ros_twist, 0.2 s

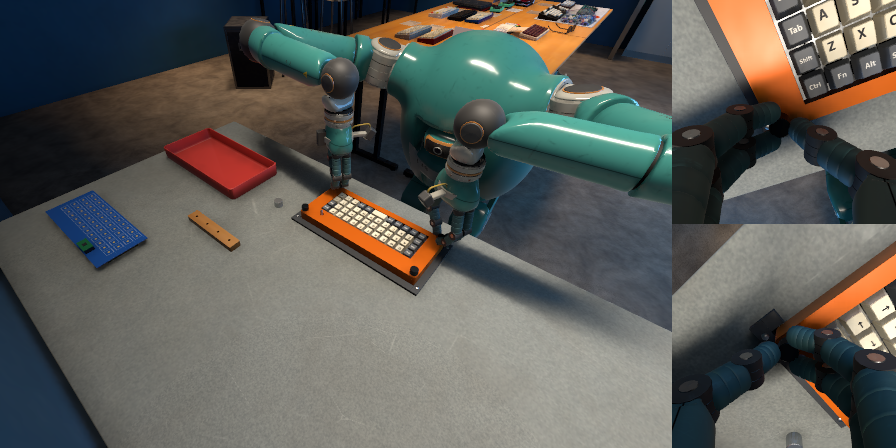R 404 -140 45, 1 -1 -100, 56 83 -1, 5, tips 0 -11 145, 12 10 147, -12 11 146. L 401 134 44, -1 0 -100, -41 -91 0, 4, tips 0 12 145, 12 -11 147, -12 -9 147. Base. Camera 887 257 501, -56 -46 -69, -64 76 1

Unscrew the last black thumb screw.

right_twist: {linear: {x: 0.005, y: -0.002, z: 0.000}, angular: {x: 0.02, y: 0.03, z: 2.23}}
right_gripper: {position: 0.000}
right_thumb: {thumb_x: 0.000, thumb_y: 0.000, thumb_z: 0.000}
right_index: {index_x: 0.000, index_y: 0.000, index_z: 0.000}
right_middle: {middle_x: 0.000, middle_y: 0.000, middle_z: 0.000}
left_twist: {linear: {x: 0.007, y: -0.001, z: 0.000}, angular: {x: 0.02, y: 0.00, z: 2.21}}
left_gripper: {position: 0.000}
left_thumb: {thumb_x: 0.000, thumb_y: 0.000, thumb_z: 0.000}
left_index: {index_x: 0.000, index_y: 0.000, index_z: 0.000}
left_middle: {middle_x: 0.000, middle_y: 0.000, middle_z: 0.000}
cmd_vel: {linear: {x: 0.000, y: 0.000}, angular: {z: 0.00}}
